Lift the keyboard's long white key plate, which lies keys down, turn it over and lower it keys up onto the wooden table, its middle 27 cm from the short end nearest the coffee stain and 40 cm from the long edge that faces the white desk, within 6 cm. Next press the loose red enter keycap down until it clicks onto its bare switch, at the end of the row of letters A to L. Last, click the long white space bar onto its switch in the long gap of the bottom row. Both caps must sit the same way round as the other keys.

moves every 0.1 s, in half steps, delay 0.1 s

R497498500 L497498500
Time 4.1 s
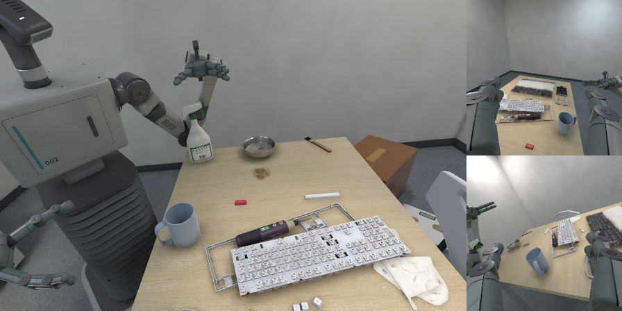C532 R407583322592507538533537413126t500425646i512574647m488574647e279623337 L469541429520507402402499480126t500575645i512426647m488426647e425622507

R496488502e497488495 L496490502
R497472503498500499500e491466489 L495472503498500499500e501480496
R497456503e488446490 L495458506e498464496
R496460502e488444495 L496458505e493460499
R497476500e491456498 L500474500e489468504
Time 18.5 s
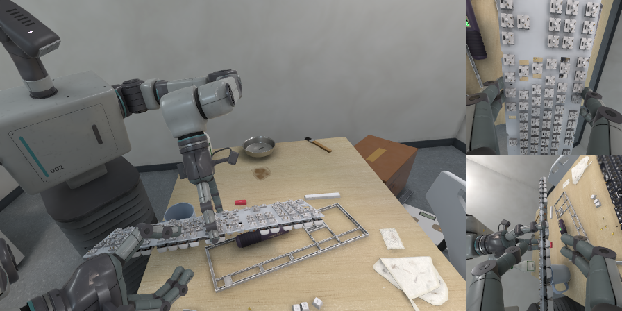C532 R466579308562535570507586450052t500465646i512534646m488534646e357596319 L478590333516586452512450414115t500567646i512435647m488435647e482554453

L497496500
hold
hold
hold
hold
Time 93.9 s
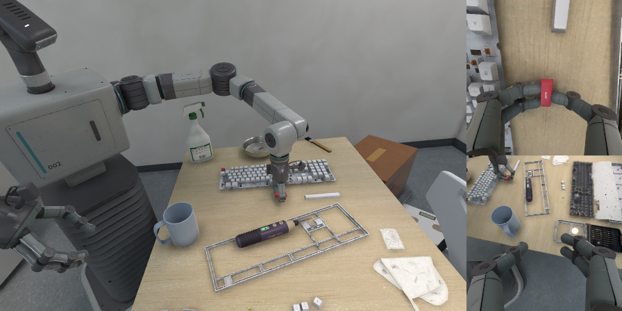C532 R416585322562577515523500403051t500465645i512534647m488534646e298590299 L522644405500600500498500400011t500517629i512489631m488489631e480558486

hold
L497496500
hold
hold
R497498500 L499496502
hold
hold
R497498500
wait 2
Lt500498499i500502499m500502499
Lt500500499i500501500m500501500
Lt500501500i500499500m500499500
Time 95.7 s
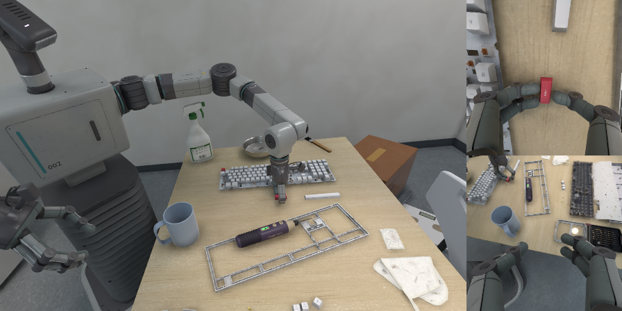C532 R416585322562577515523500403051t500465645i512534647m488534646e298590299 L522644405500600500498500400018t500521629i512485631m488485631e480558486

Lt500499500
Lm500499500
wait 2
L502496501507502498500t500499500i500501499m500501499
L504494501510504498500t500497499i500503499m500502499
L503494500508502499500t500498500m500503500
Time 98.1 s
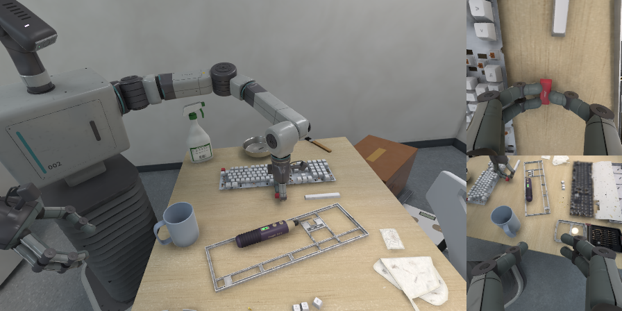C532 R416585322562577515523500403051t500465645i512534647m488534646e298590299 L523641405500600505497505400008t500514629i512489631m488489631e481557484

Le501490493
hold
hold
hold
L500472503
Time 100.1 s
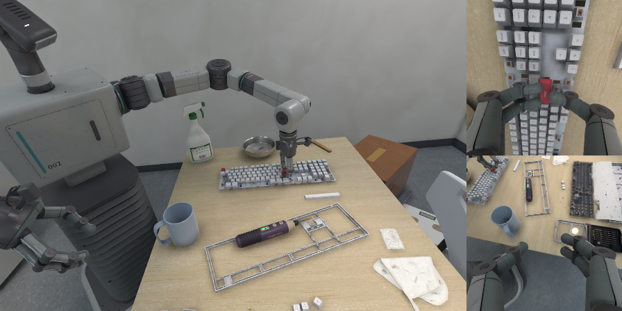C532 R416585322562577515523500403051t500465645i512534647m488534646e299590299 L534636432500600505499505400008t500515629i512489631m488489630e475556501

L500502500
L502506501500502500500
L499508502
L497506500t500497498i500502499m500501500
L497504500t500499500i500501500
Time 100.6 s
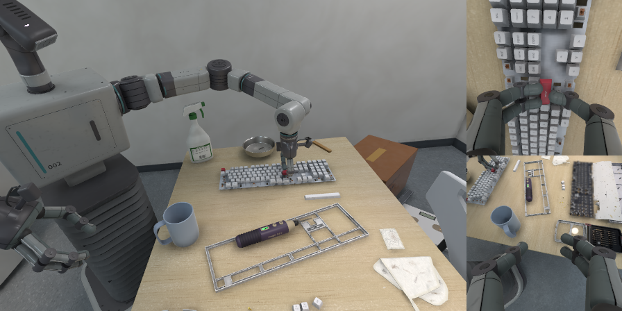C532 R416585322562577515523500403051t500465645i512534647m488534646e299590299 L534638433500600505498505400008t500515630i512490630m488490630e475556501

L497500500t500501500i500499500m500499500
Lt500502500i500498500m500498500
Lt500503500i500497500m500497500
Lt500502500i500496500m500496500
hold
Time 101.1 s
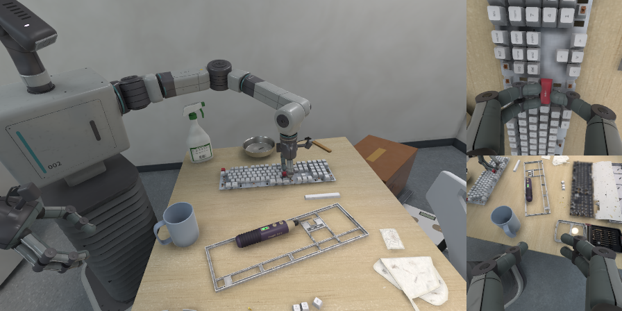C532 R416585322562577515523500403051t500465645i512534647m488534646e298590299 L534639433500600505498505400013t500517630i512488630m488488630e475556501

Lt500499499i500497500m500497500
hold
Lm500499500
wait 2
L497488500494498500500
L496484499490498499500t500497500i500502500m500503500
L497486500t500495500i500504500m500505500
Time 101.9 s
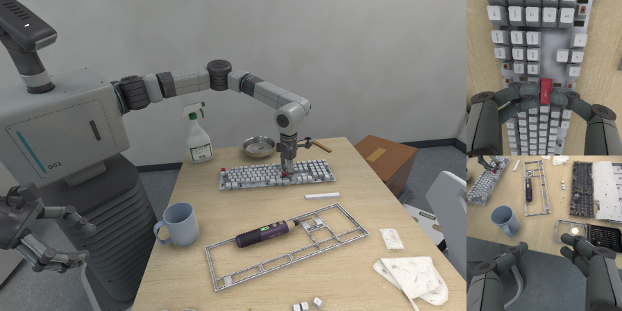C532 R416585322562577515523500403051t500465645i512534647m488534646e299590299 L534638432500600502498502400015t500516629i512484630m488485630e475556502

L497492500i500504500
Lt500496500i500504500m500505500
Lt500497500i500505500m500505500
Lt500497500m500505500
Lt500497500i500505500m500505500
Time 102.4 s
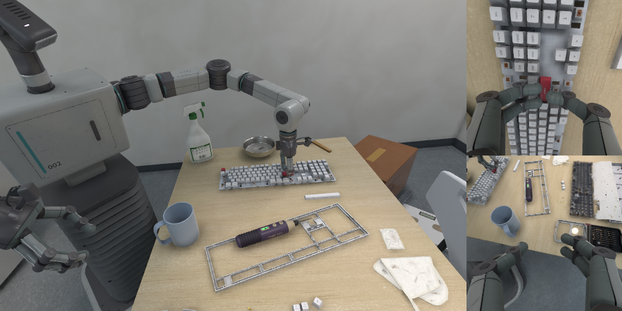C532 R416585322562577515523500403051t500465645i512534647m488534646e298590299 L534637432500600500499500400004t500511629i512490630m488491631e475556503

Lt500496500i500505500
Lt500498500i500501500m500501500
L497504500t500499499i500501499m500502499
L497512500t500497498i500502499m500504498
L497516500t500496497i500504498m500505497
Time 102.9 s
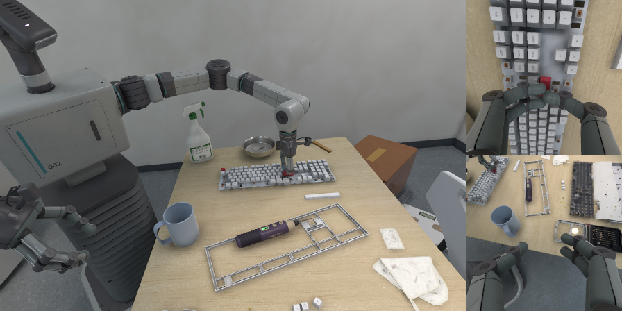C532 R416585322562577515523500403051t500465645i512534647m488534646e298590299 L534638432500600500499500400000t500507629i512494630m488495631e475556503

L497516500m500504498
L497518500t500498499i500501500m500502500
L499524502500500500500t500498499i500501500m500502500
L499530502
L499534502
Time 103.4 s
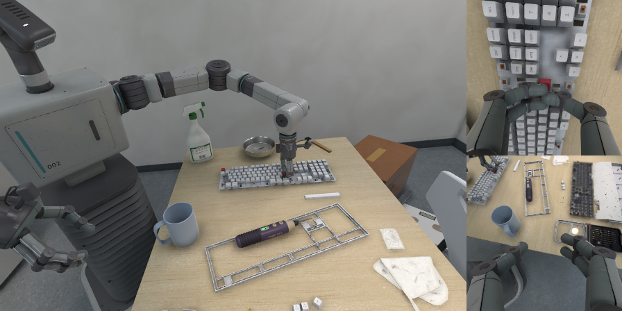C532 R415585322562577515523500403051t500465645i512534647m488534646e299590299 L534640432501600500499500400000t500505627i512497628m488498628e475557502

L497534503t500498501
L497530503
L497510503
L497490503t500499502e501492498
L497474503t500503502i500497503m500497503
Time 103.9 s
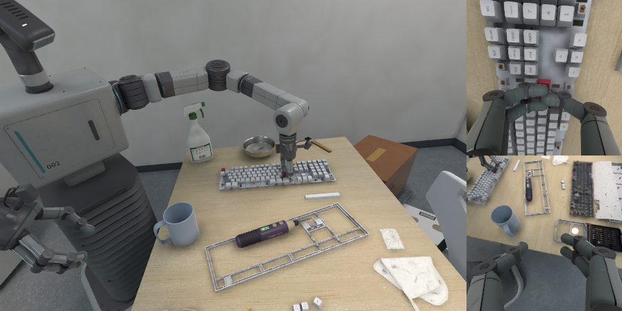C532 R415585322562577515523500403051t500465645i512534647m488534646e299590299 L534640432501600499499499400000t500504626i512497627m488498627e475557502

L497462503t500510503i500490503m500490503
L495468503t500514503i500486502m500485502
Lt500512501m500487501
R496498499
hold
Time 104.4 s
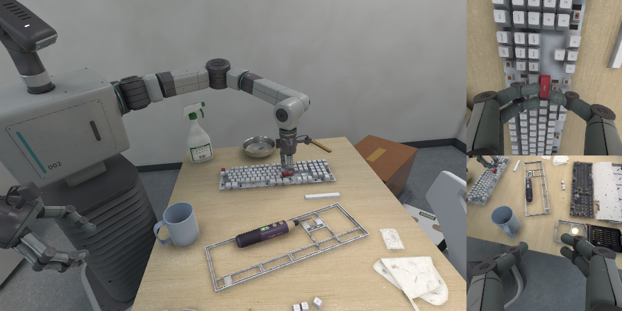C532 R416585322562577515523500403051t500465645i512534647m488534646e299590299 L534635432500600500499500400018t500518630i512483631m488484631e474556503

hold
hold
hold
L498494499
hold
L498496499
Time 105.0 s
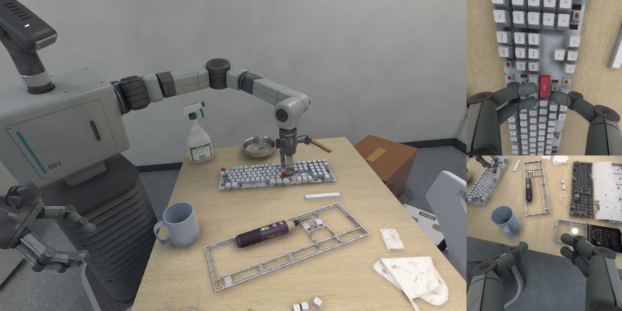C532 R416585322562577515523500403051t500465645i512534647m488534646e299590299 L534635432500600500499500400021t500520629i512482631m488482631e474556503

hold
hold
L501472496
L507452485500500494500
L522460463501500487500
L534488445500500482500
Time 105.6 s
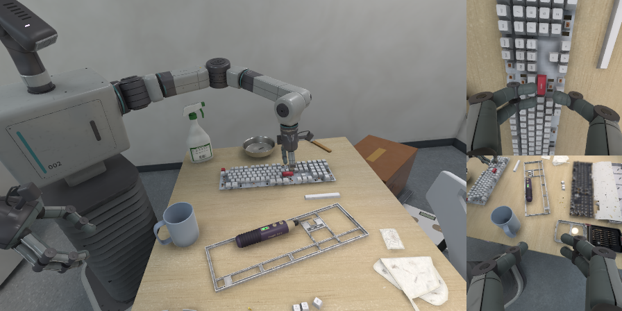C532 R416585322562577515523500403051t500465645i512534647m488534646e299590299 L536630430503600500499500400021t500520629i512482631m488482631e475555503

L546506432500500484500
L550510430499500489500
L553508427500500497500e528500395
L552506431500500506500
L548502436499500513500
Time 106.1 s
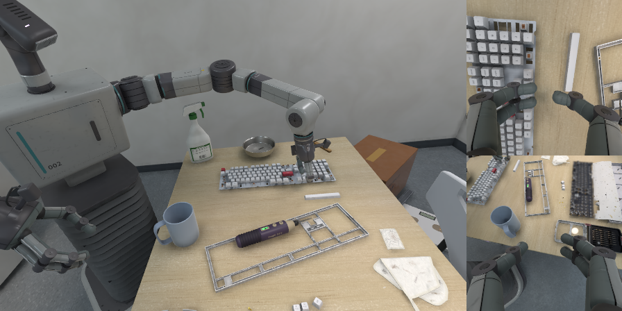C532 R416585322562577515523500403051t500465645i512534647m488534646e299590299 L549632413511599500499500400021t500520629i512482631m488482631e480554486

L541506443500500516500
L531504455499500513500
L515500476
hold
L497494503500500500500
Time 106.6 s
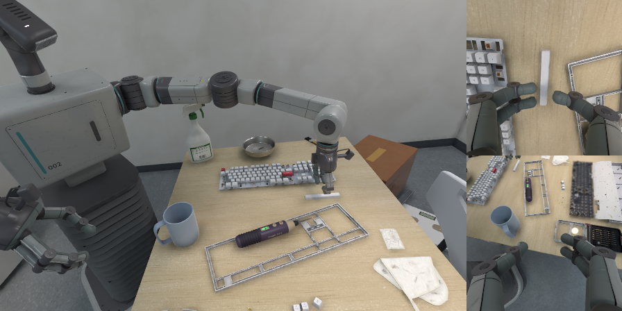C532 R416585322562577515523500403051t500465645i512534647m488534646e299590299 L557633401500600500499500400021t500520629i512482631m488482631e482560458

hold
hold
hold
hold
hold
L496494505
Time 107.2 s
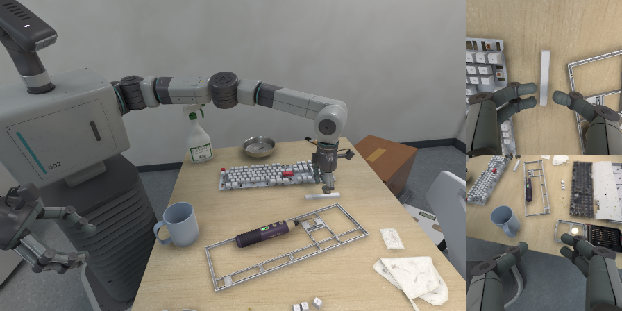C532 R416585322562577515523500403051t500465645i512534647m488534646e299590299 L557633401500600500498500400021t500520629i512482631m488482631e482560458

hold
L495496503
hold
hold
L499514502503500500500
